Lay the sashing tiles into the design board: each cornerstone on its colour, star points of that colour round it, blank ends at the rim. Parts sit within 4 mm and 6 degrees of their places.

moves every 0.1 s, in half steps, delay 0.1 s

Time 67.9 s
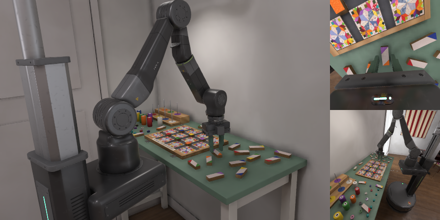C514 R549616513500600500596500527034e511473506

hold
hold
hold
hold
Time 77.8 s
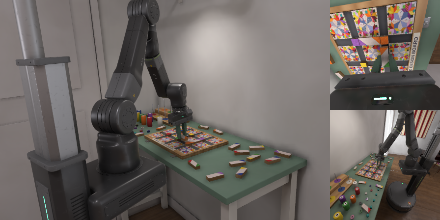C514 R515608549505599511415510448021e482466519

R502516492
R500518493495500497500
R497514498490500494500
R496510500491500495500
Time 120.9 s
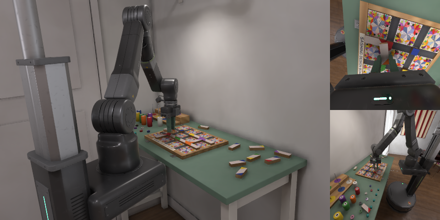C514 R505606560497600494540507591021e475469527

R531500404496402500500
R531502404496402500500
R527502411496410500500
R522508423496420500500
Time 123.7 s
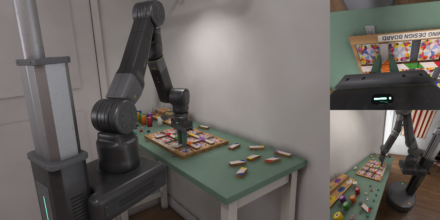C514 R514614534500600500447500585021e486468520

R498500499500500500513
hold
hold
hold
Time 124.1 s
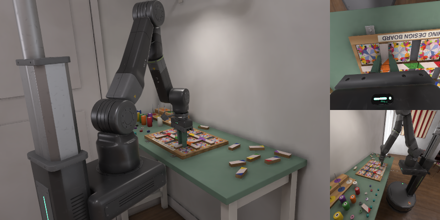C514 R514614535500600500447500585034e486468520

R501492498
R505482496
R519474495501504498500
R542472492502510497500
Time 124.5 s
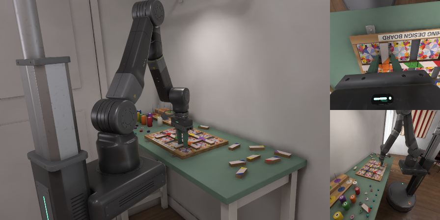C514 R515611534500600500447500585034e486466517

R571480486502518497500
R599490482503524495500
R618498477504528493500
R628498476502530492500
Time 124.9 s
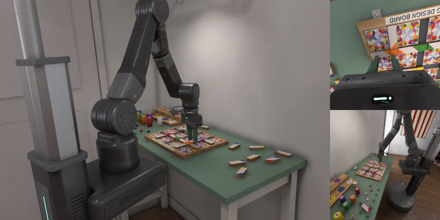C514 R533608532504600502460500592034e496467512

R633498476501532491500
R633498476502532489500
R633500476502532489500
R633502476502532489500
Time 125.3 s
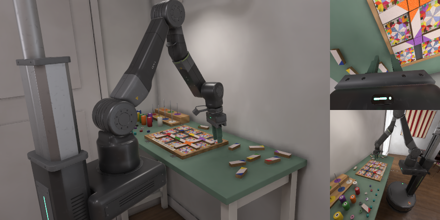C514 R565608526511599501486500599034e510473508

R623506477501530491500
R607508480500526493500
R583510486500520493500
R552508491500514493500
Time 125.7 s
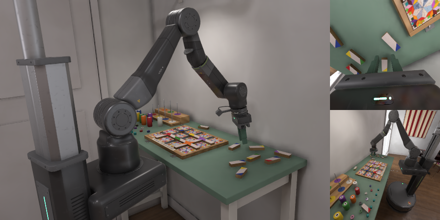C514 R587610523515599499504500600034e522482506

R525504496
R507500500
R500498500
hold
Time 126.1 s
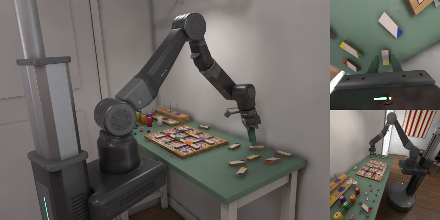C514 R592611522517598499508500600034e523483506

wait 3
R497498501
hold
R497498501
hold
hold
R497518501
R497534501
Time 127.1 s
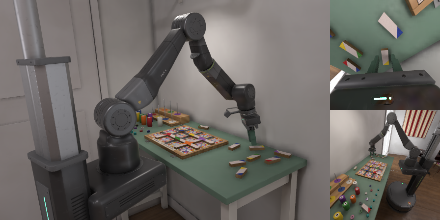C514 R592612522517598499508500600034e524484507

R498528499
R498512499500500500466
hold
hold
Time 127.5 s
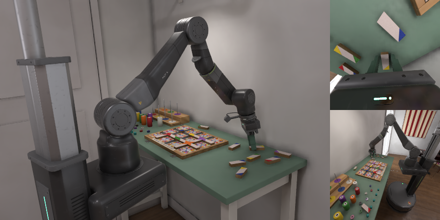C514 R592616522517599499509500600034e526487508

hold
hold
hold
R497496501500502500500
R491486507500510500500
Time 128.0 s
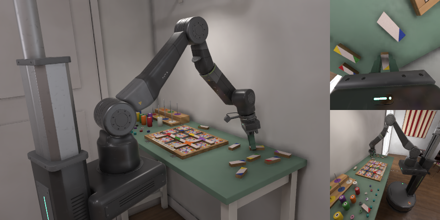C514 R592616522517599499509500600021e525487508

R484474516500522500500
R467456532497540501500
R455444545497560501500
R443448562497578501500
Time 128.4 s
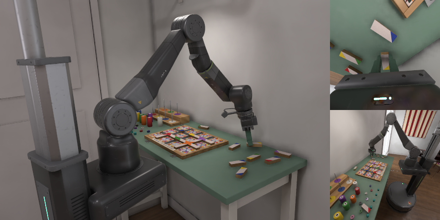C514 R587609527516599494531501595021e518482511

R435466571496590502500
R433482574497596505500
R433494574498598503500
R433500574500598504500
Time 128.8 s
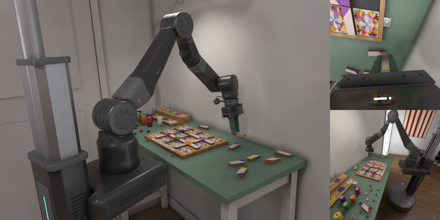C514 R574603542506598483584504555021e511482520

R431500573500598504500
R432500572500598504500
R432500572501598505500
R433506574502598504500
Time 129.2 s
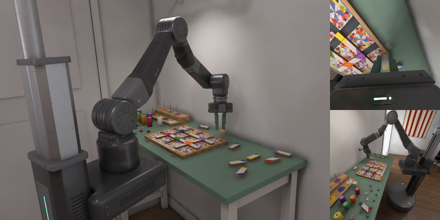C514 R559603558491598483599506485021e507485527

R434510573502596504500
R442516563502584504500
R452518553505570503500
R467516536503550502500
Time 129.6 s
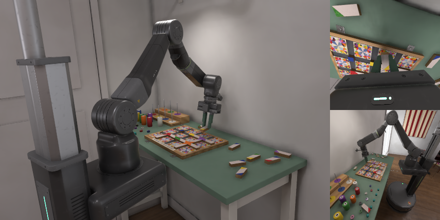C514 R545606573481598494568509427021e503486532

R479510520502532501500
R490504508
R497500501501504498500
hold
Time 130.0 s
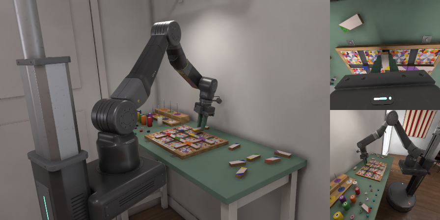C514 R541608577480598499552510415021e502487533

hold
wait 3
R502498497
hold
hold
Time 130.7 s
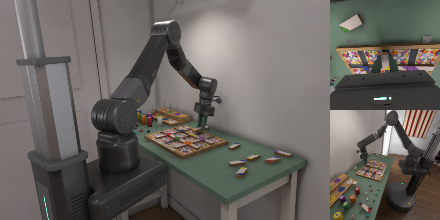C514 R542608577480598500552510415021e502487533

hold
R497506498
R495514497
R496516495
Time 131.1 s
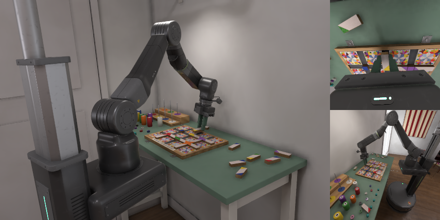C514 R541610577480598499552510415021e502487533

R496512495
R498510496
R499508497
R501506498491500495500
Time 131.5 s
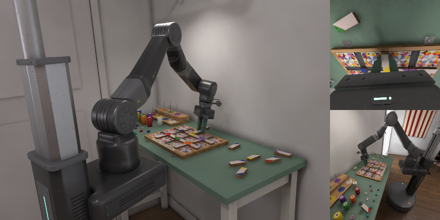C514 R541613576480598499552510415021e503488534

R500504500483500490500
R499504502486500492500
hold
hold
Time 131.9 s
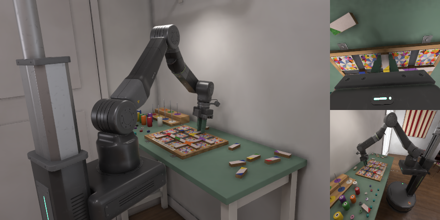C514 R541613576485598491552500415021e501490537

R499500497501500498513
hold
hold
hold
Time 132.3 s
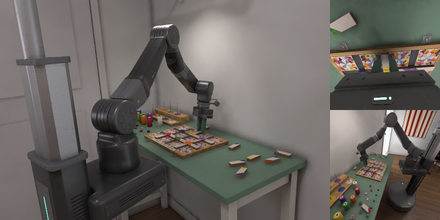C514 R541613576486599491552500415021e501490537

hold
hold
R498496499
R500486496
R505476491
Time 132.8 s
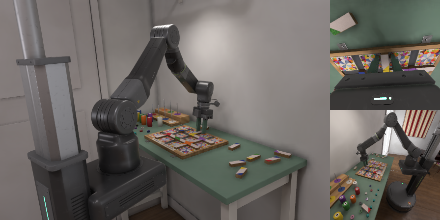C514 R541613576486599491552500415034e501489536

R514474476501498498500
R527478458502496497500
R542486432503494495500
R555494414504494493500
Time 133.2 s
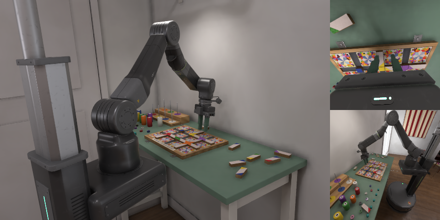C514 R546608570488599492554500416034e503485530

R561498404505492491500
R563498400505492491500
R564500399505492491500
R563502400506492490500
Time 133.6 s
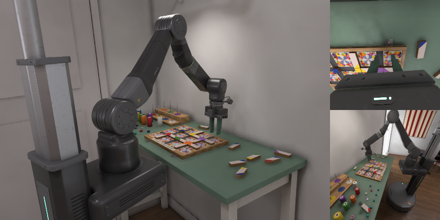C514 R560608549493600496559500419034e510481519

R557508411505492491500
R546512425504494493500
R532512449503496495500
R518506469
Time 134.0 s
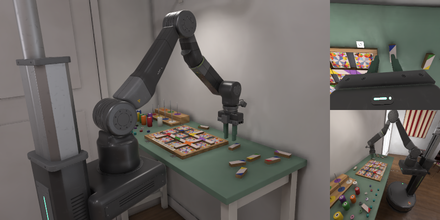C514 R572610532499600500563500422034e517480511

R506502485501498498500
hold
hold
hold
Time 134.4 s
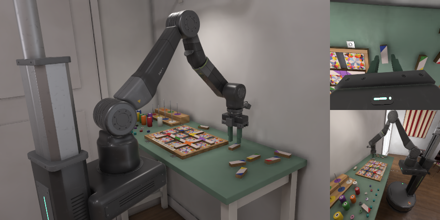C514 R573611529500600500564500423034e518480510

hold
hold
R496498502
hold
hold
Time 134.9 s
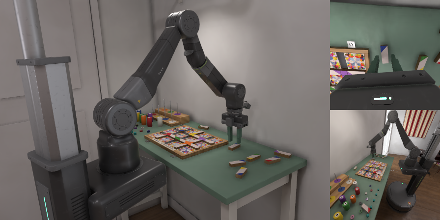C514 R573611529500600500564500423034e518480510

hold
R498518499
R498536499
R500530500
R500510500500500500466
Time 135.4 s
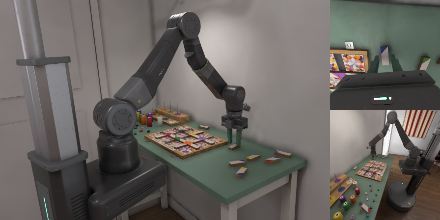C514 R573616529500600500564500423034e520484511

R498500499
hold
hold
hold
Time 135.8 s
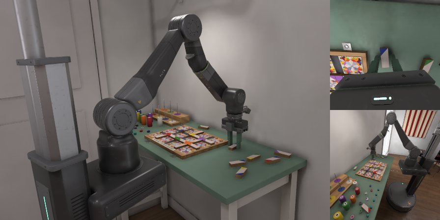C514 R573617529500600500564500423027e520484511

hold
R497496501500502500500
R489488510500508500500
R478474522500516500500
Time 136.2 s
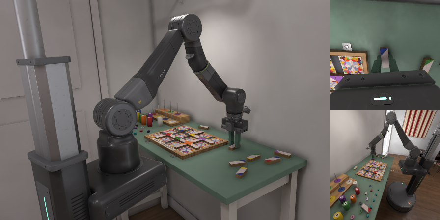C514 R573616530500600500563500422021e519483512

R460458541502530501500
R443450562503544502500
R426462582503556502500
R415478594503566502500
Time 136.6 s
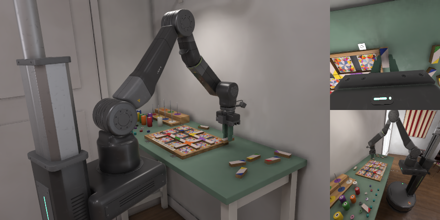C514 R563608540499600502540502408021e509477515

R410490598504570500500
R410496598504572500500
R410500598506572501500
R412500599507572500500
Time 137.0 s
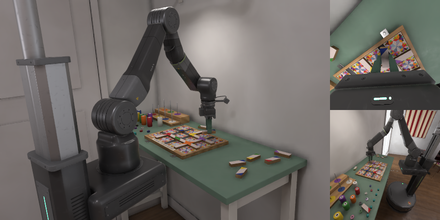C514 R544606561501600504489504401021e495475525

R412498599505572499500
R412498599505572499500
R415500594505570499500
R421502586504564498500
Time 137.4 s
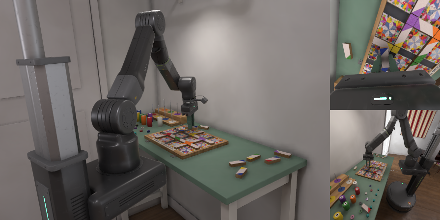C514 R524606583505600506440508420021e482477534

R436506569504552498500
R454510550503538499500
R475508527503522499500
R489506510500510500500
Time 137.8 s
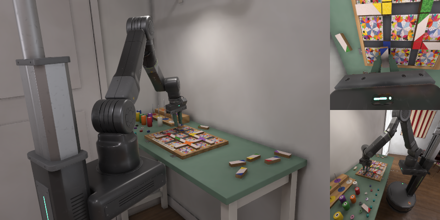C514 R512608596509599505417510446021e475481540

R496502502500504500500
hold
hold
hold
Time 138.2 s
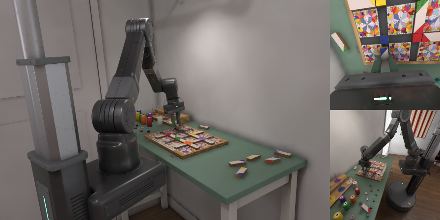C514 R511609597509599505415510448021e474481541

hold
R502498497
R503498495
hold
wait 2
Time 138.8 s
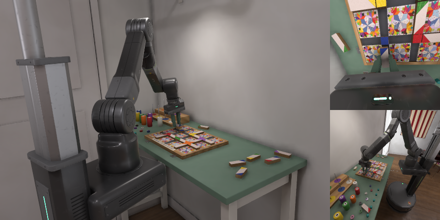C514 R511609597509599505415510448021e475481541

R500506496
R500514496
R501516494
R501512494
R499508495
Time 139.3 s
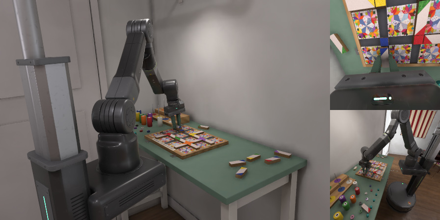C514 R511612596509599505415510448021e475483542

R498506496501500503500
R499506497494500510500
R501506498490500517500
R501504498492500514500
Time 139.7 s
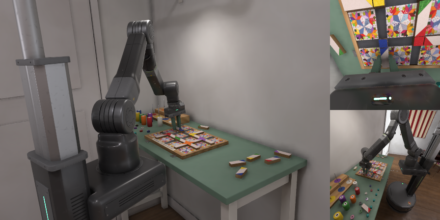C514 R511613596504600502415505448021e477485544

hold
hold
R499500497501500498513
hold
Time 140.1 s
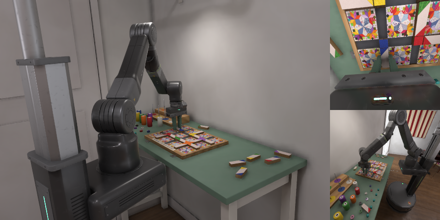C514 R511614596500600500415500448021e478486544

hold
hold
R498496499
R497486501499498502500
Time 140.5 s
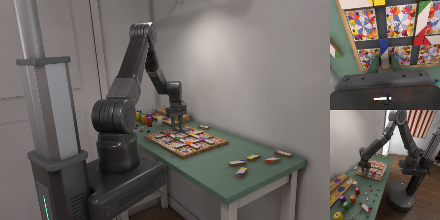C514 R511614596500600500415500448034e478486544

R494472503499496502500
R478452510500488500500
R456434520500476500496
R430424536500462500500
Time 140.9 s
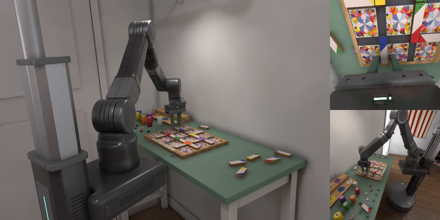C514 R508606598500600499419500442034e474481541

R410424547502452501500
R399436554502446501500
R396450555500444500500
R393476555500444500500
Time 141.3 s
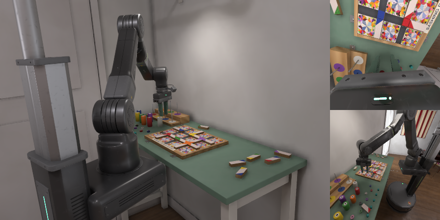C514 R488592608500600500445500417030e461477539

R391498554500444500500
R393520555500442500500
R393536555502442501500
R393552555501444503500
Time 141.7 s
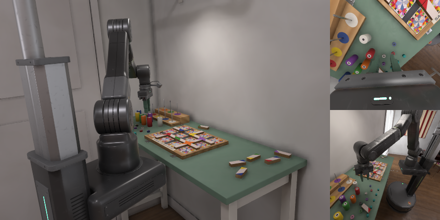C514 R464593621501600499485500401030e449484546

R394562554502444501500
R407564547502450501500
R422556538502460501500
R447538527502472501500
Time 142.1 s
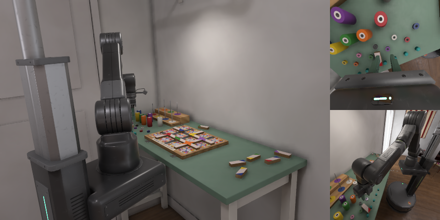C514 R442606632500600500524500403030e437498555

R468522516502482501500
R487510506
R498502499500498500500
hold
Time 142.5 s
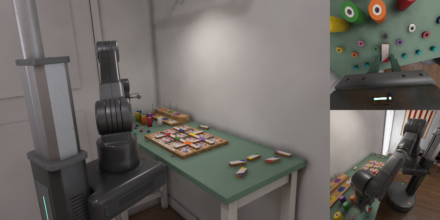C514 R436611635500600500535500406030e435502557

hold
R499498497
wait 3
R499516497
R499534497
R499528497
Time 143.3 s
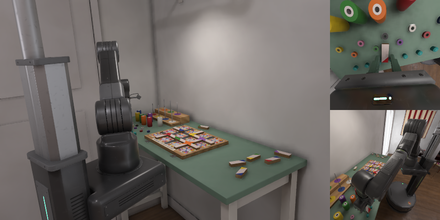C514 R436614635500600500536500407030e435504558

R501510498502500501470
hold
hold
hold
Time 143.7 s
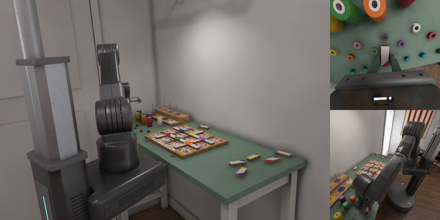C514 R436617635500600500536500407021e435505558

hold
R499498497
R499496497
R499486497
R502474497
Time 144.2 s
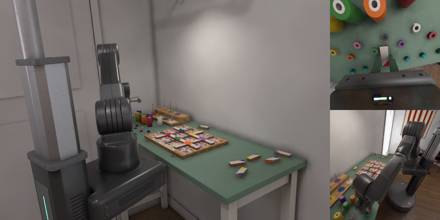C514 R436616635500600500535500407021e435504558

R509452489498492499500
R519436479498482499500
R537434464498466499500
R557446447498452499500
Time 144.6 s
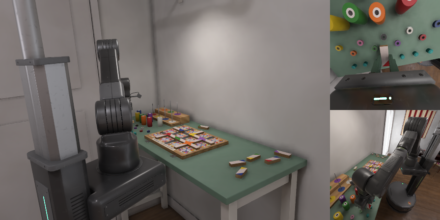C514 R439606632500600500544500410021e438495553

R572466433497436498500
R582484423496426495500
R588494417496422495500
R588498417496420495500
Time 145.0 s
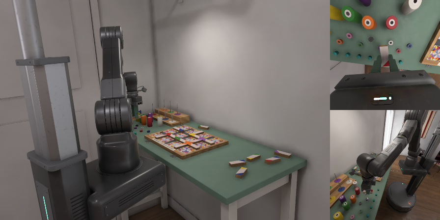C514 R455600618503600498582497442021e446483545

R588502417499420495500
R588508417499420495500
R588516417499420495500
R584524420500422493500
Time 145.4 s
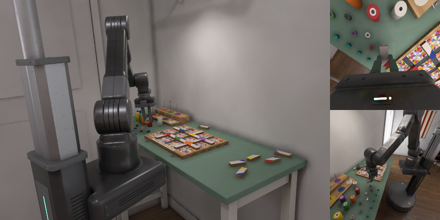C514 R475601600506600500600494499021e456475538

R575528428501430494500
R563526440500442496500
R543520458501458498500
R525512473501474498500
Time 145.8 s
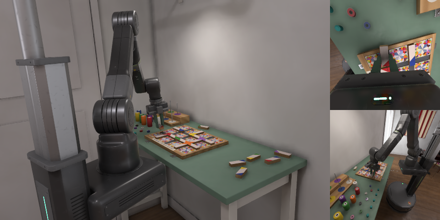C514 R491607587509600504589490545021e463474535

R513504487
hold
R499498497500500500500
hold
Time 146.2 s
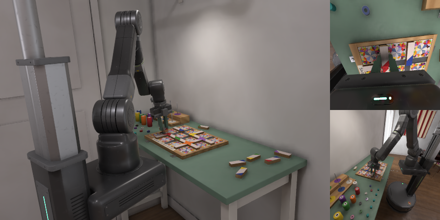C514 R493609585509599505585490552021e464474535

R499500497
R502506497
R500512496
R500514496
R500512496
